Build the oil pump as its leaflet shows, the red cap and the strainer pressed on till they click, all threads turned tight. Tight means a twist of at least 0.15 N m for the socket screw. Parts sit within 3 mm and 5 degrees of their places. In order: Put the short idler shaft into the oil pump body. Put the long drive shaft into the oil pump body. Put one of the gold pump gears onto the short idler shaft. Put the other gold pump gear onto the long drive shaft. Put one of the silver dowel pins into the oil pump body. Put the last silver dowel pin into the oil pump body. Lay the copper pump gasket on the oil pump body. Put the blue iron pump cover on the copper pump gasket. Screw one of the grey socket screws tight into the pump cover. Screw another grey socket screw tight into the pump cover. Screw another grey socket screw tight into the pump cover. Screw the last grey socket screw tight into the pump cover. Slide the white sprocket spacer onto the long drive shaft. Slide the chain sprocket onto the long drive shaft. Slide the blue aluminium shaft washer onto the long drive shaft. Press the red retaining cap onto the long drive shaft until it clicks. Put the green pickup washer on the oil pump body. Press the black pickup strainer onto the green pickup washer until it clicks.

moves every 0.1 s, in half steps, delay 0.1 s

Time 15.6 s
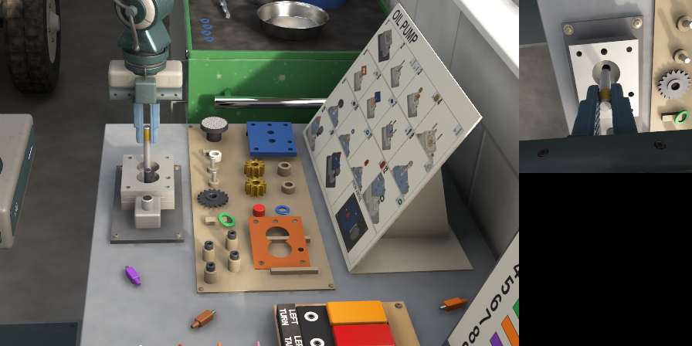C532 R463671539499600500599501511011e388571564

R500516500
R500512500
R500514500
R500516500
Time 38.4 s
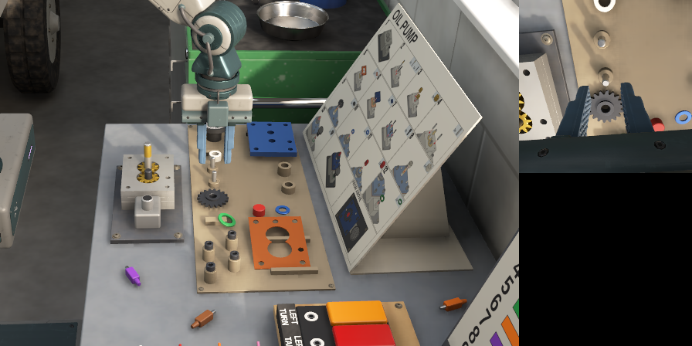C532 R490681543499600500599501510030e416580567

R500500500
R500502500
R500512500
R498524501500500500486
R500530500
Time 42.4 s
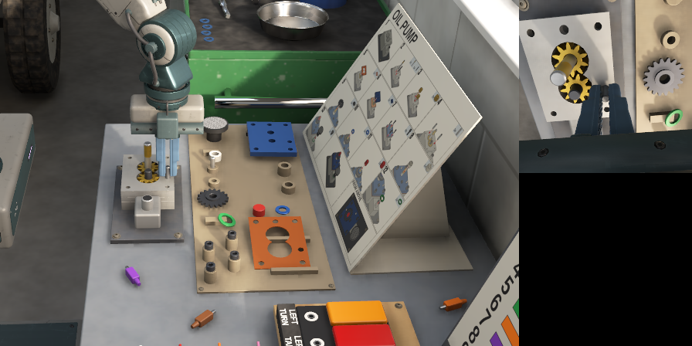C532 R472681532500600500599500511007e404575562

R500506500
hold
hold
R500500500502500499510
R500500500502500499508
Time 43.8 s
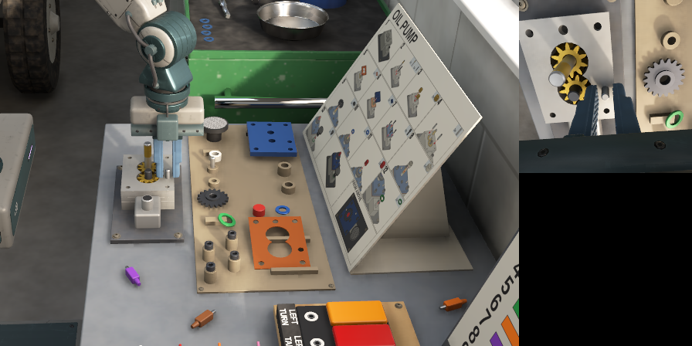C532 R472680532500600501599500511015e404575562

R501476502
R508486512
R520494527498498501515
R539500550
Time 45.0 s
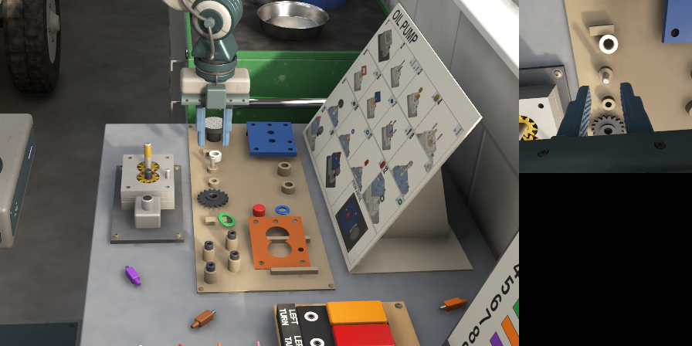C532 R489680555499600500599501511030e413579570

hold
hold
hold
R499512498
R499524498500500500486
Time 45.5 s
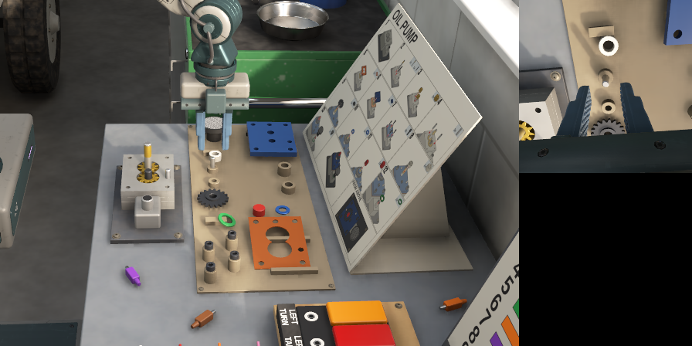C532 R489681555500600500599500511030e414579570

R500532500
R500532500
R500526500
R500518500
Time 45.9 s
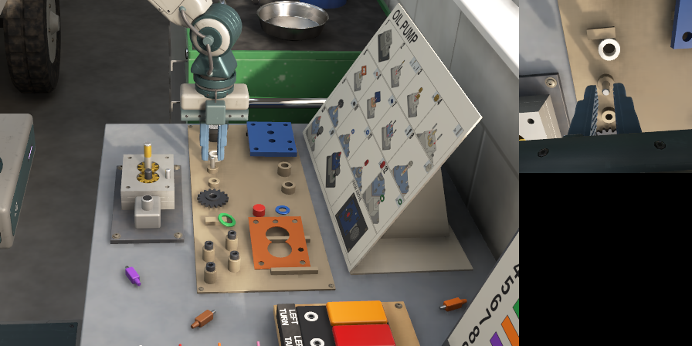C532 R489687554500600500599500511016e416580570

R500508500
hold
hold
R500500500500500500484
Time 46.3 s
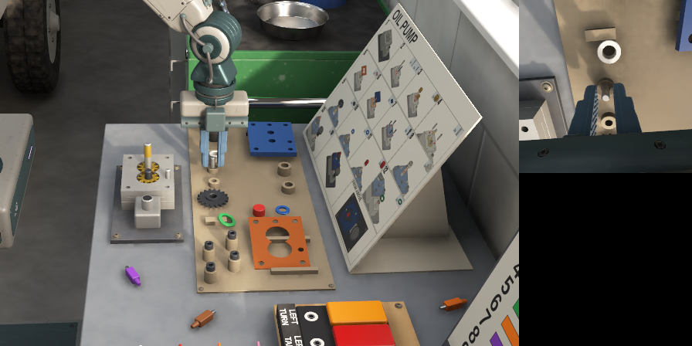C532 R489689554500600500599500511016e418581570

hold
hold
hold
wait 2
R500482500
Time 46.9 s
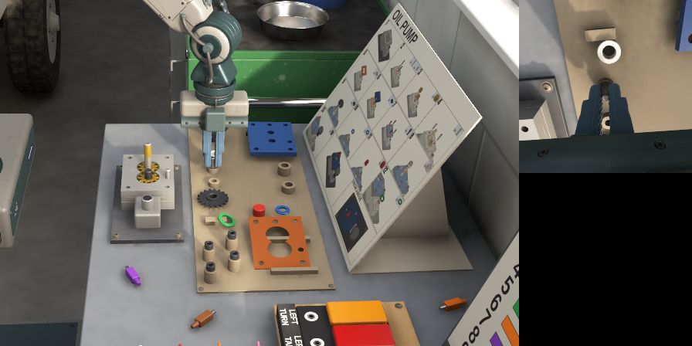C532 R489689554500600500599500511007e418581570

R500462500
R498444501
R493438498
R474456492
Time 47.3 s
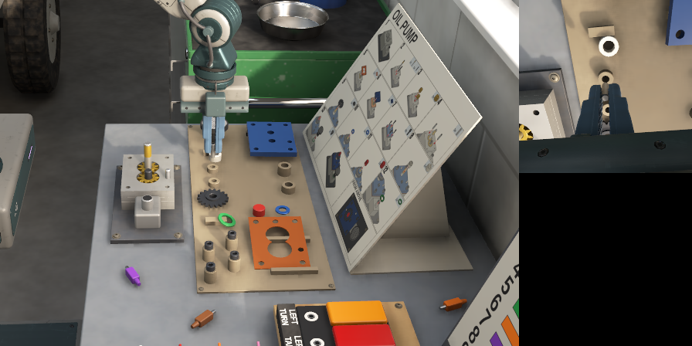C532 R489681554500600500599500511007e414579569

R450478484
R419494476
R398498470
R403500471
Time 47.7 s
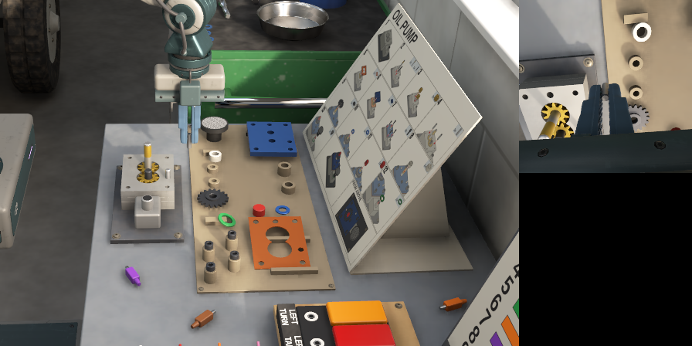C532 R476676551500600500599500511007e403575567

R424500478
R457504487
R481506494
hold
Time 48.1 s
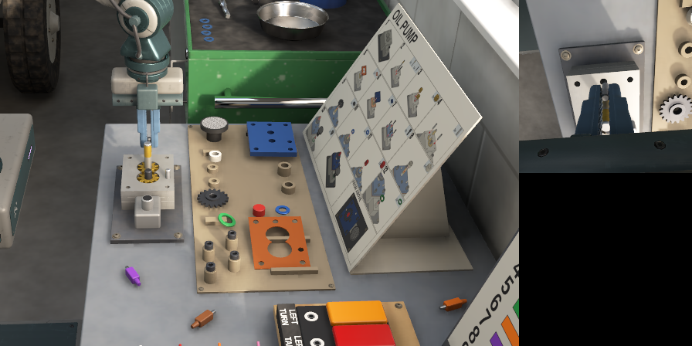C532 R462677546500600500599500511007e390571565

hold
hold
R501506502
R501512502
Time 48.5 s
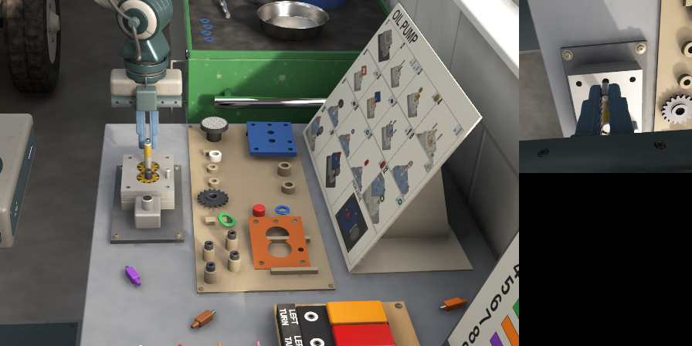C532 R462677546500600500599500511007e390571565

R500512500
R500510500
R500510500
R500512500
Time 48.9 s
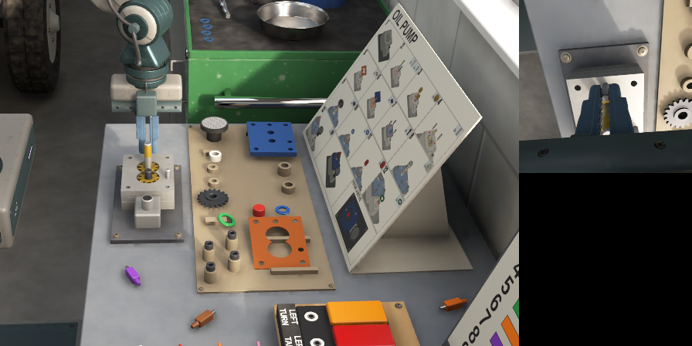C532 R462680547500600500599500511007e391572565

R500512500
R500510500
R500506500
hold
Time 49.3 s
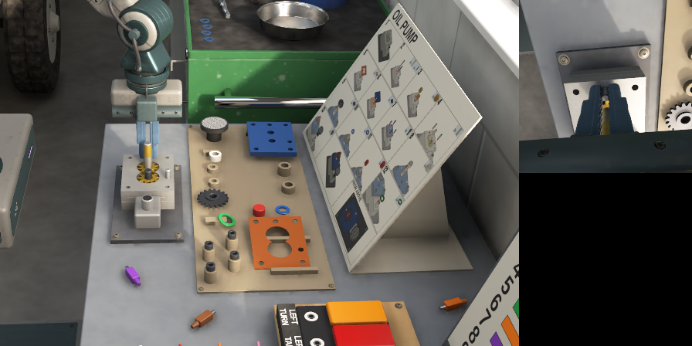C532 R462682547500600500599500511007e393572565

hold
R500500500500500500510
R500500500500500500508
hold
hold
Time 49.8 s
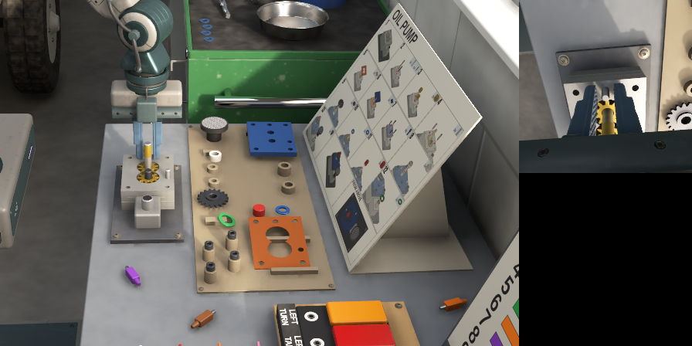C532 R462682546500600500599500511015e393572565

hold
hold
R500484500
R500464500
R500444500
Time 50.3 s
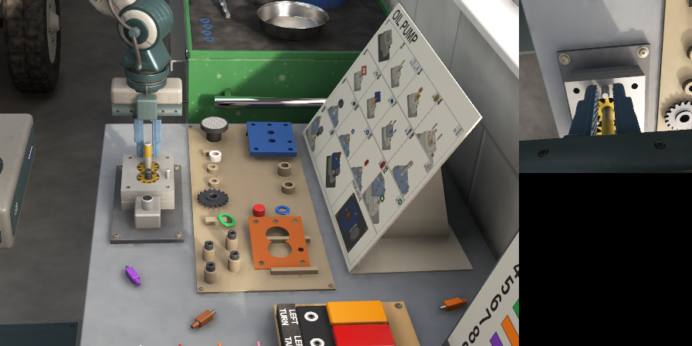C532 R462680546500600500599500511015e392572565

R501436497500500500507
R509452490503500501500
R524474479503500501520
R551492459503500501500
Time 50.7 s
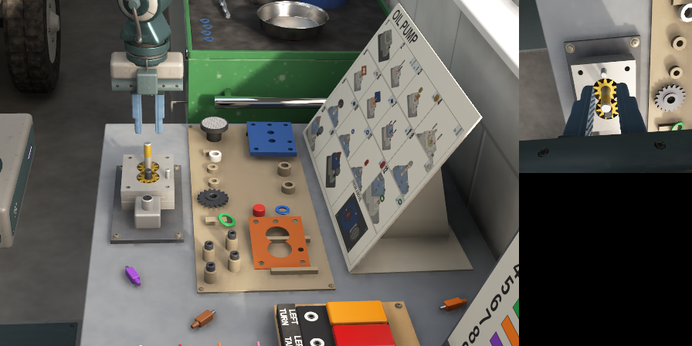C532 R463669545500600501599500511036e387571564

R574498440504500501522
R589502428506500500500
R593502422506500500522
R595502422506500498500e606546477
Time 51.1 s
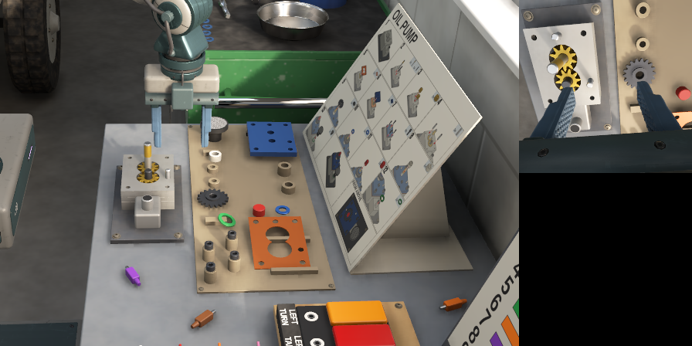C532 R480669533499600504599501511077e403575563

R595502422506500498513
R595502422504500499500
R593500421504502501500
R592502425506500500500
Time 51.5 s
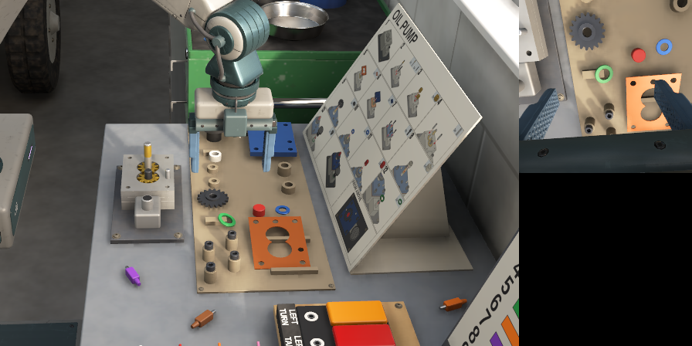C532 R500669516499600508599500511098e425586556

R586506431506500498500
R562520448
R539538467502500499500
R519560487
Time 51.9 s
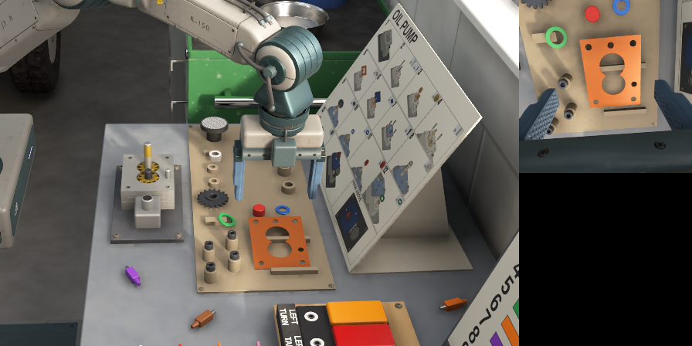C532 R515672503499599512599500511098e441603544

R507572495
R500560500
R501540502
R500520500
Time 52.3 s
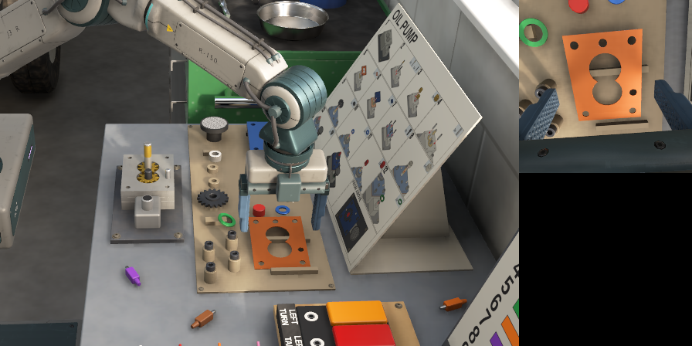C532 R517685502499599512599500511098e445608541

R500504500
hold
hold
R501514502
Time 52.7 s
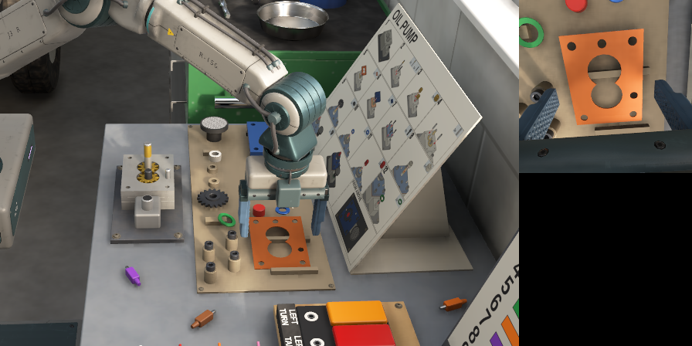C532 R517686502499599512599500511098e445609541

R499526504500500500494
R499528504
R501518502
R500510500
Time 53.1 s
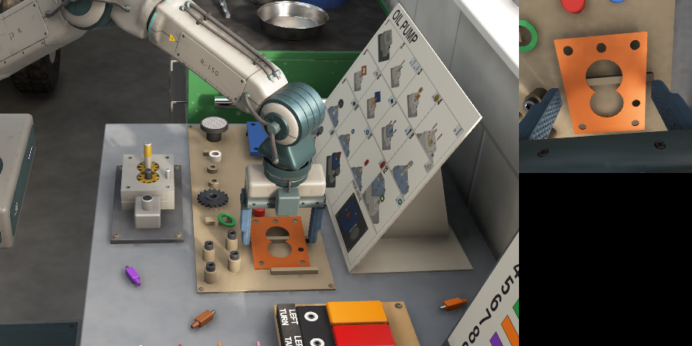C532 R517691503499599512599500511092e446609541

hold
hold
R500500500500500500460
R500500500501500502460
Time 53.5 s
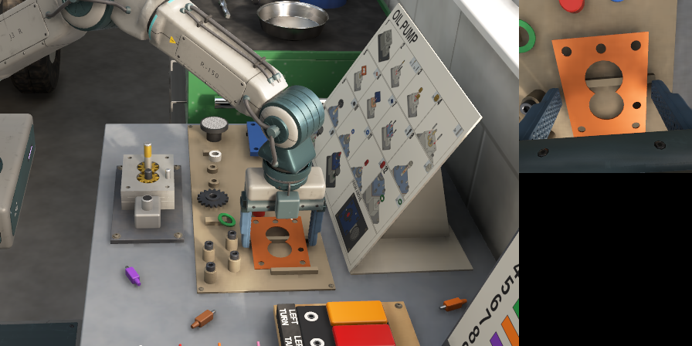C532 R517691503499599512599500511089e446610541

R500500500500500500490
R500500500500500500490
R500500500500500500490
R500500500
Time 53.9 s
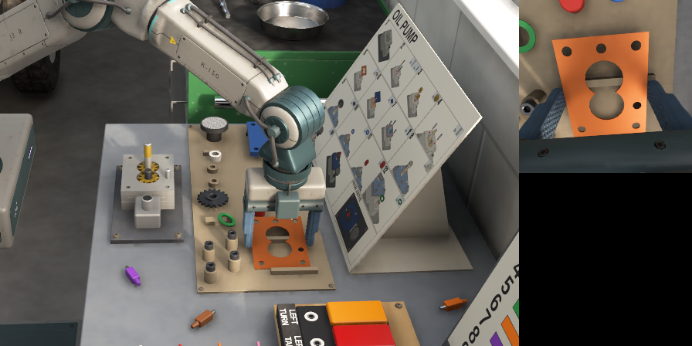C532 R517691503498599512599500511084e446610541

hold
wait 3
R500484500
R500464500
R498436501e492486507
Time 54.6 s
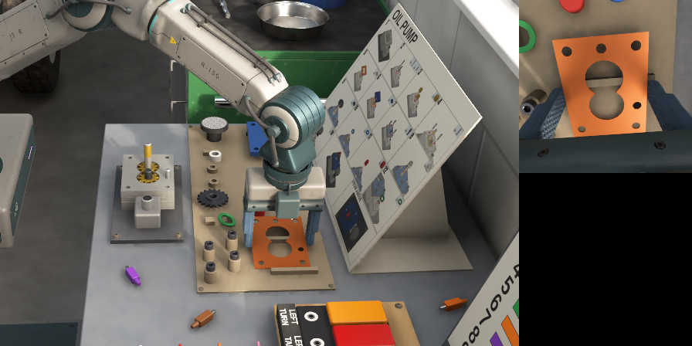C532 R517691503498599512599500511084e446610541

R495418504e487480511
R481416513
R462426524498500501500
R436452540496500499500
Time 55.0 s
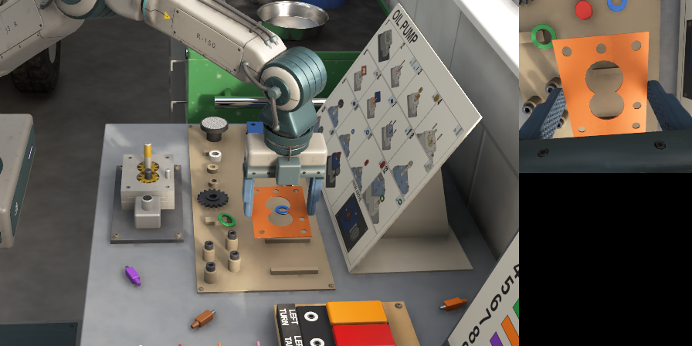C532 R516676504499599512599500511084e443605543

R413476554494500500500
R399492561494500500500
R396496564494500500500
R396498564494500500500
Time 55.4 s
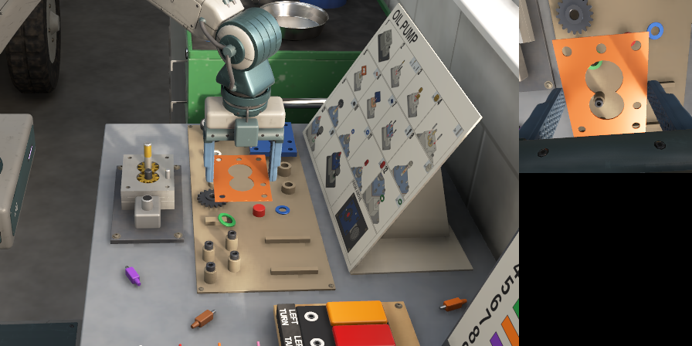C532 R499669514499600508599500511084e427588554

R396500564492500501500
R397500564492500501500
R403498562494500502500
R420498550496500501500
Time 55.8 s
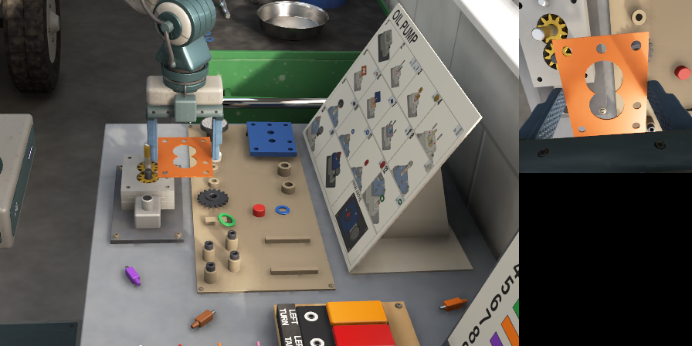C532 R476669528500600502599500511084e404575562

R444500533496500501500
R470504517
R490508508
hold
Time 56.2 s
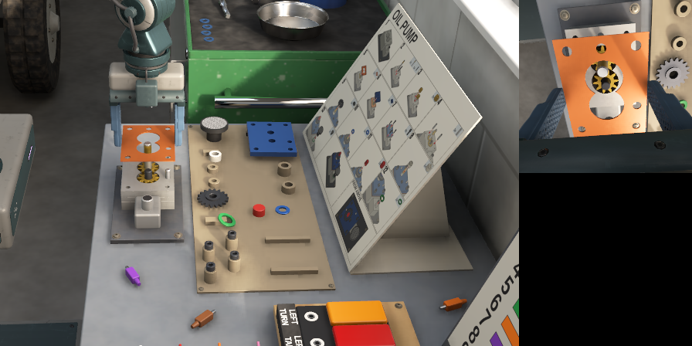C532 R463669535500600500599500511084e390571563

hold
hold
hold
R500512500499500498500
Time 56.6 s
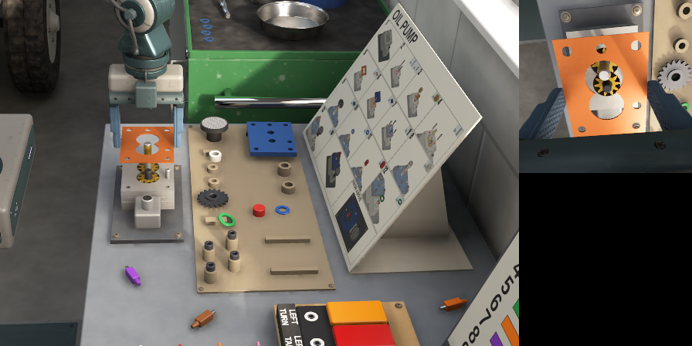C532 R463670535499600500599501511084e390571563

R500526500
R500534500
R500532500
R500526500
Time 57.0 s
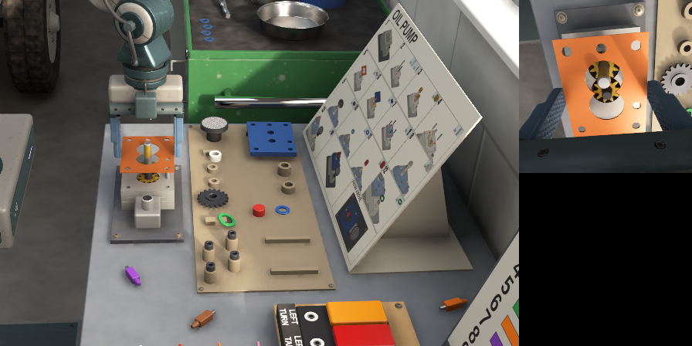C532 R463675535500600499599500511084e392572563

R500516500
R500510500
R500510500
R500512500
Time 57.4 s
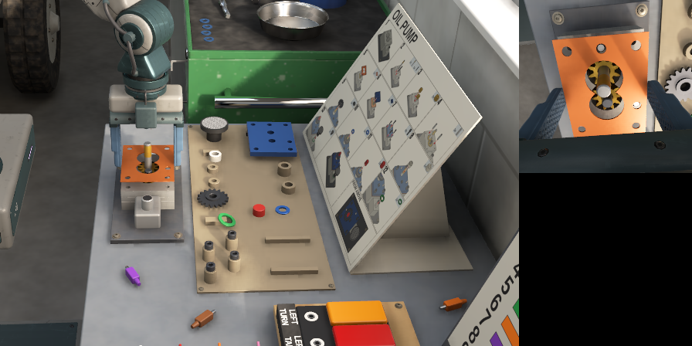C532 R463679535500600499599500511084e394572563

R500516500
R500514500
R500510500
hold
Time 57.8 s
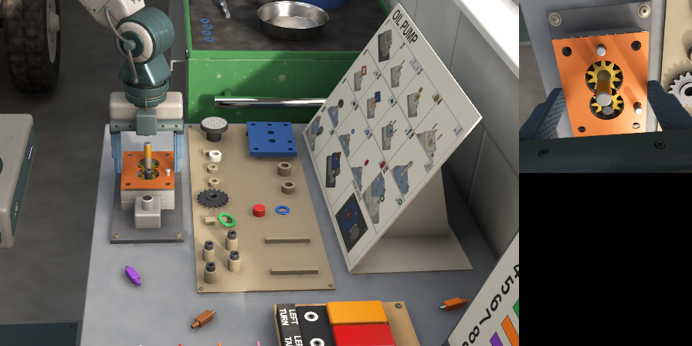C532 R463682536500600499599500511084e396573563

R500502500
hold
hold
R499500498500500500510
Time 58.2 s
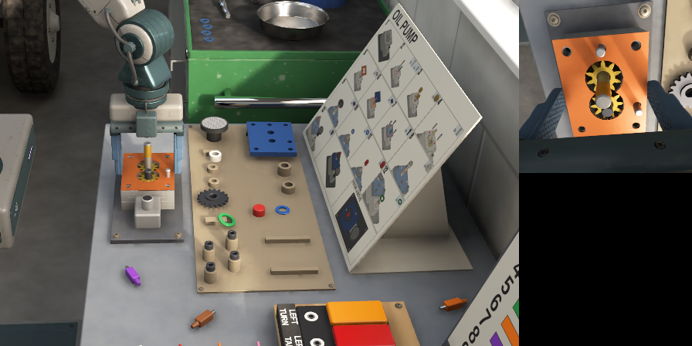C532 R463683536500600499599500511084e397573563

R499500498500500500507
R500498500
hold
hold
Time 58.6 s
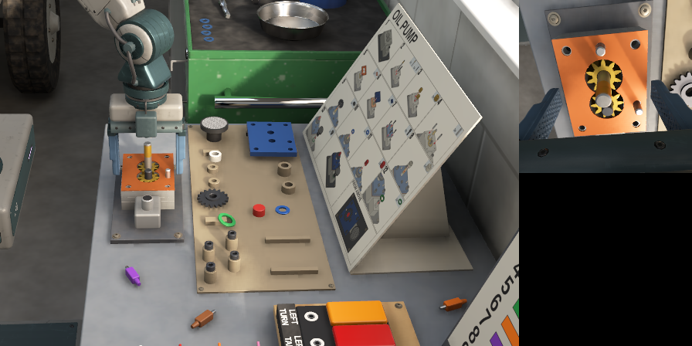C532 R463682535500600499599500511091e397573563

hold
R500486500
R501468502
R507446508
R519436519
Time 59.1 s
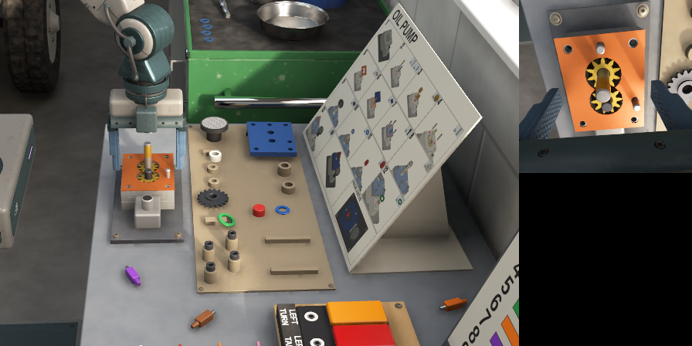C532 R463679536500600499599500511091e395572563

R545448537
R566470555500500500507
R582490569
R586498576500502500500e565518528
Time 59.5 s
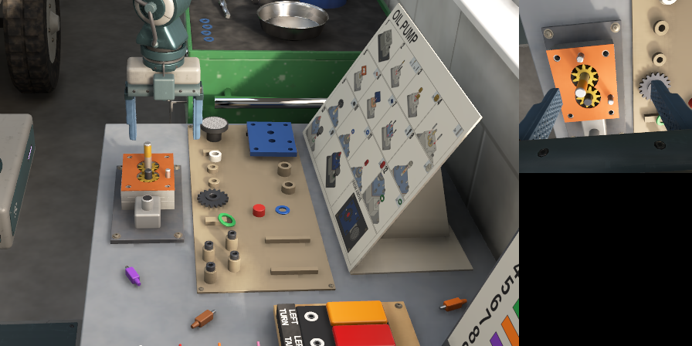C532 R472669543500600499599500511095e395572565

R589500577
R589500577502502499500
R588502575502502499500
R589504577500502500500
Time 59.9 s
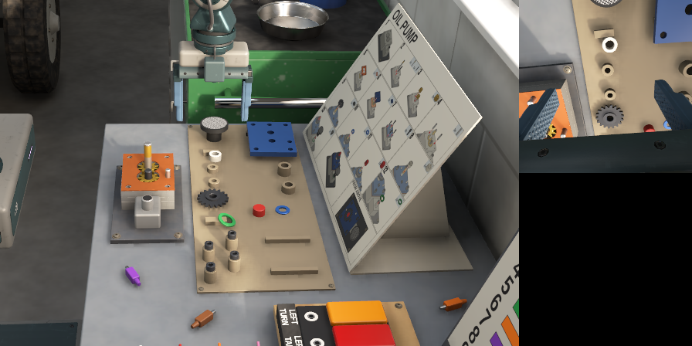C532 R490669559500600499600500510098e409577571

R588518575500502500500
R582534571
R564554554
R545564537
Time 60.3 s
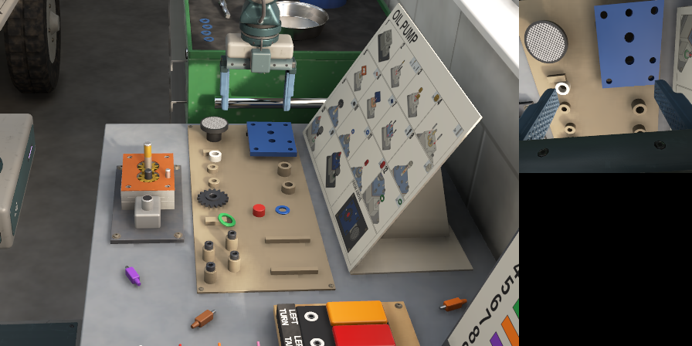C532 R509672575499600499600501508098e425586577

R524554519
R508536506
R500516500
hold
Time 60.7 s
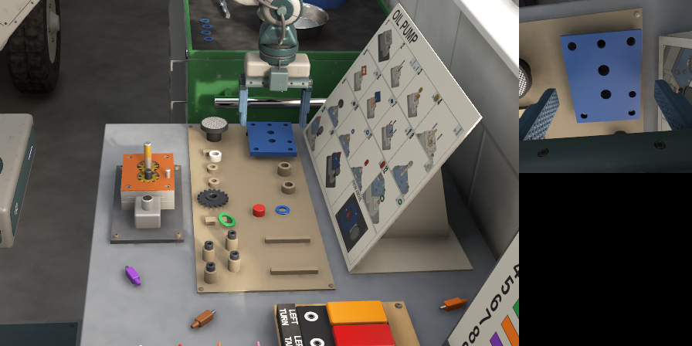C532 R515683580499600499600501508098e433592580

hold
hold
R497510499e503504508
R497522499500502500494
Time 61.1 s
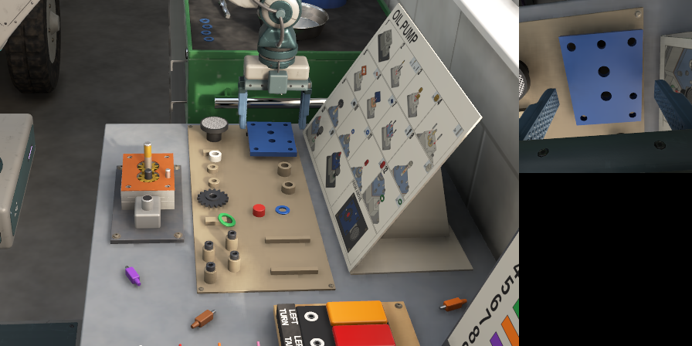C532 R515684580500600500600500508098e433592580

R500528500
R501526497500500500500
R499522498
R500514500
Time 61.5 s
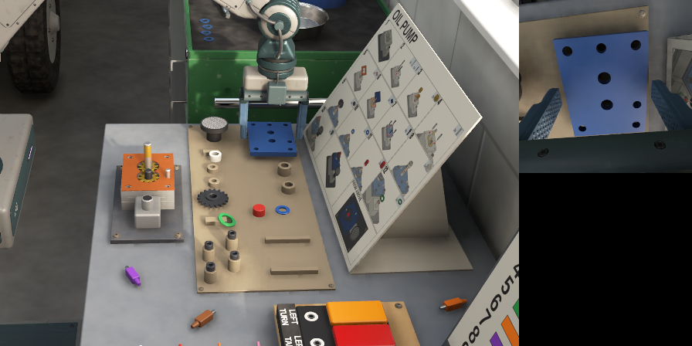C532 R514690580500600500600500508092e434594581

R500506500
R500502500
R500500500500500500460
R500500500500500500460
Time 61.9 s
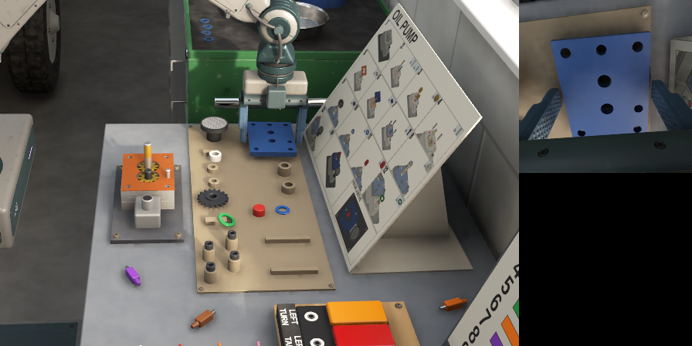C532 R514691580500600500600500508089e435595581

R500500500500500500490
R500500500500500500490
R500500500500500500490
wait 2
R500486500
R497466497
R485436486
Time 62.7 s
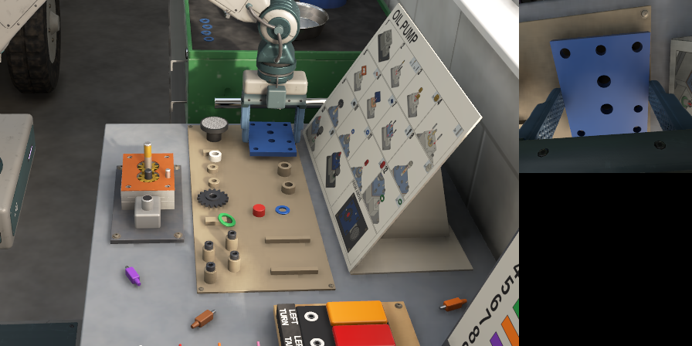C532 R514691580499600500600501508084e435594581

R467414471
R445410452
R427420437500498500500
R415446426
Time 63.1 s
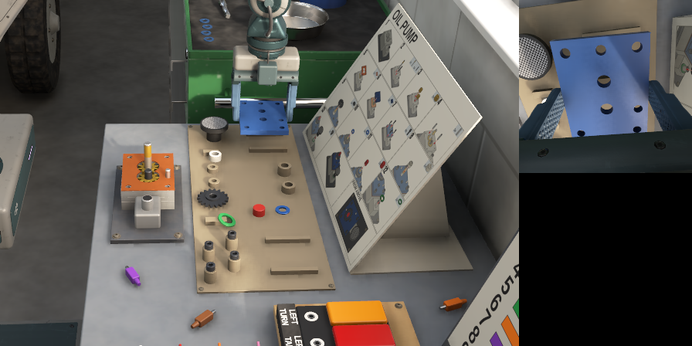C532 R508676574500600500600500508084e425586577

R409470422
R409488422500498500500
R409494422
R409496422
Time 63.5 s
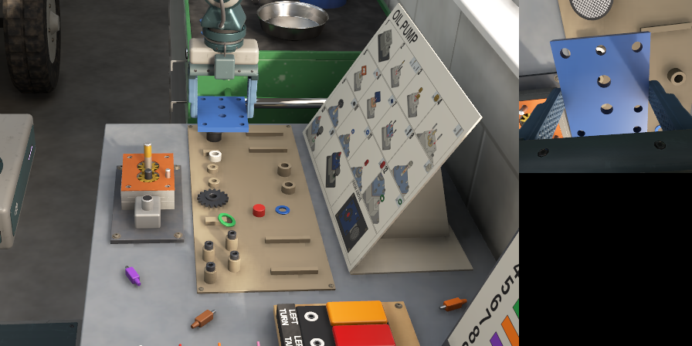C532 R490669558500600500600500509084e408577570

R411496423501498502500
R417496427
R427496437
R446496455498500501500
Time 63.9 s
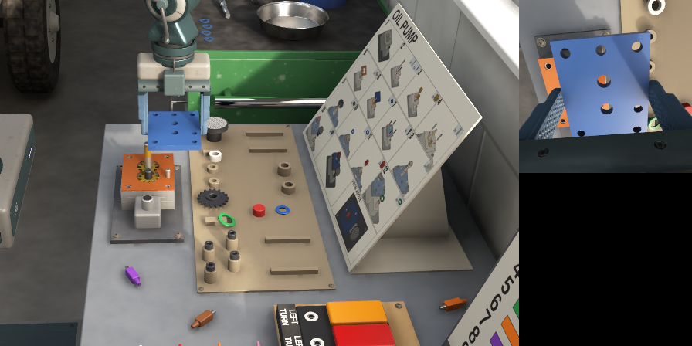C532 R471668542500600500599500511084e395572565

R468498475
R488500489
R499502496
hold
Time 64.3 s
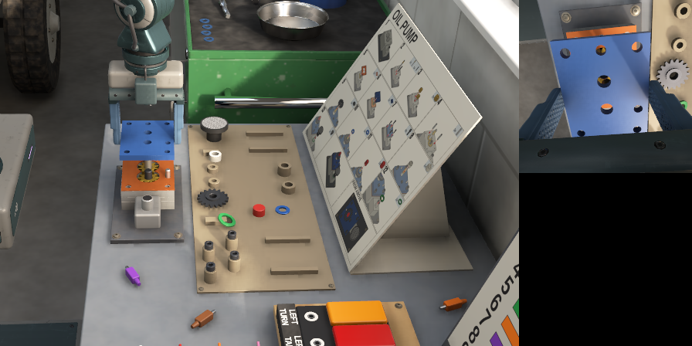C532 R463669536500600499599500511084e389571563

hold
hold
R498502501
R498508501
